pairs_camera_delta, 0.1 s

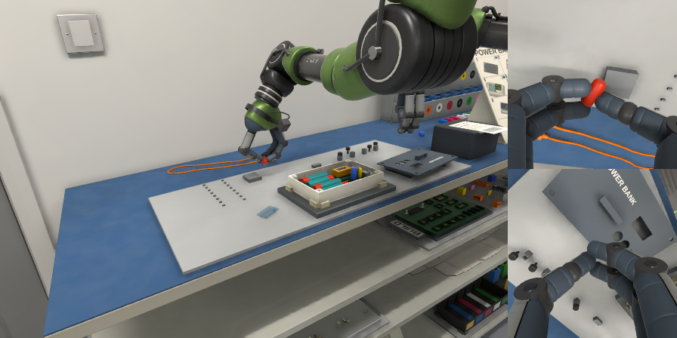R 374 -104 762, 7 93 36, -3 36 -93, 0, tips 0 -6 145, 12 4 146, -12 3 146. L 24 -19 761, 3 89 46, -85 26 -45, 3, tips 0 11 129, 12 -10 131, -12 -8 131. Base. Camera 308, -7 -93 -36

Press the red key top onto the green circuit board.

R: position x=+0 y=+0 z=+0 thumb thumb_x=+0 thumb_y=+3 thumb_z=-1 index index_x=+0 index_y=-2 index_z=+0 middle middle_x=+0 middle_y=-2 middle_z=-1 | L: position x=-31 y=+26 z=-13 rotation rx=-4.9 ry=+18.8 rz=+6.5 grip=-2 thumb thumb_x=+0 thumb_y=-4 thumb_z=-2 index index_x=+0 index_y=+4 index_z=-2 middle middle_x=+0 middle_y=+2 middle_z=-1 | base forward=+0 left=+0 turn_left=+0.0
